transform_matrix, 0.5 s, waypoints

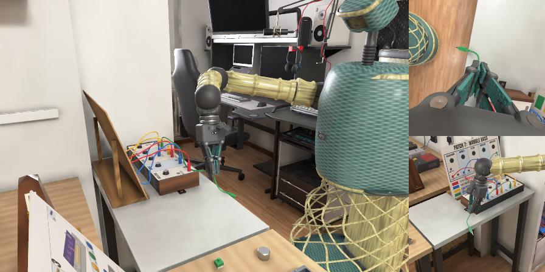R 686 181 75, -2 25 -97, 96 27 5, 2. Base. Camera 846 1029 471, -15 -94 -31, -99 16 -1
matrix: -0.278 0.960 -0.024 0.686 0.929 0.275 0.247 0.181 0.244 0.046 -0.969 0.075; gripper: 0.002
base: 0.000 0.000 0.000

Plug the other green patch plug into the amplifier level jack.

matrix: -0.209 0.978 -0.013 0.690 0.950 0.206 0.235 0.184 0.232 0.037 -0.972 0.077; gripper: 0.001
